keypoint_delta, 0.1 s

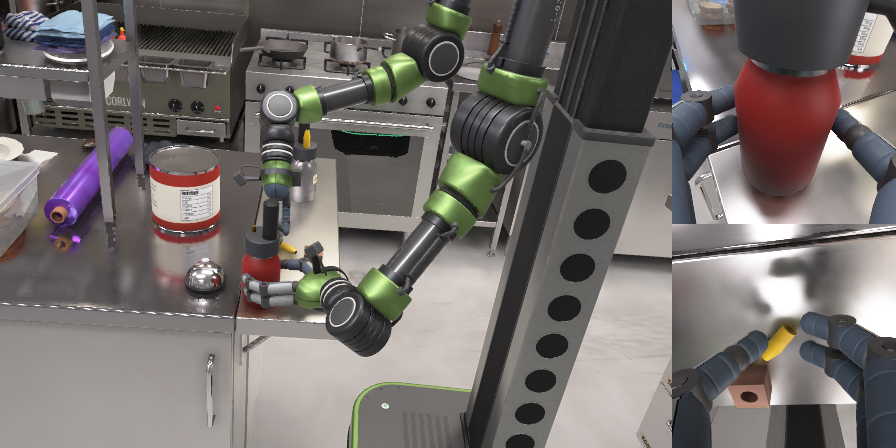R -60 614 1077, 8 100 -6, 0 6 100, 23, tips 0 -20 145, 12 20 147, -12 19 146. L -72 596 895, -85 18 49, 50 0 87, 63, tips 0 41 145, 12 -39 146, -12 -39 146. Base. Camera 652, 4 48 88, 100 -9 0

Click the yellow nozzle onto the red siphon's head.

R498490495522498502484501503t500500500i500499500m500500500 L504500506497500502492500475t500508500i500491500m500491500 B500500500
